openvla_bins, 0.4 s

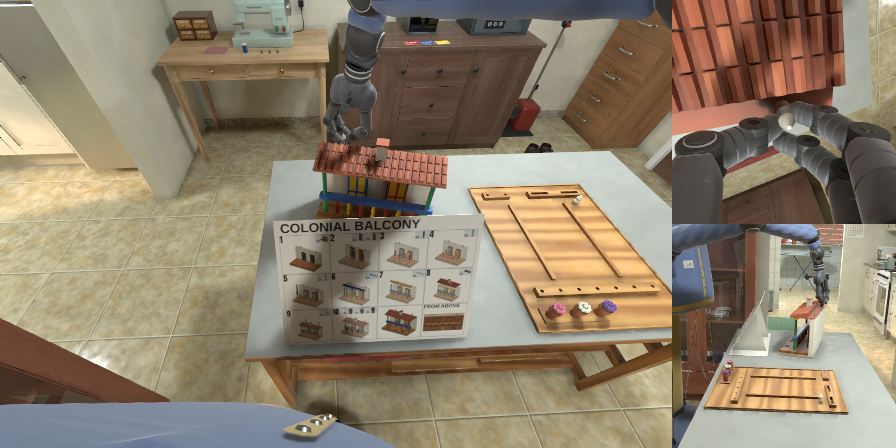R 25 -243 814, -12 49 86, -92 -39 9, 0, tips 0 -12 175, 15 13 178, -15 0 173. Base. Camera 1481, 0 -65 -76

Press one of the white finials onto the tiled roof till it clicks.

128 129 129 128 128 128 0 128 127 129 128 128 128 128 128 128 128 128 128
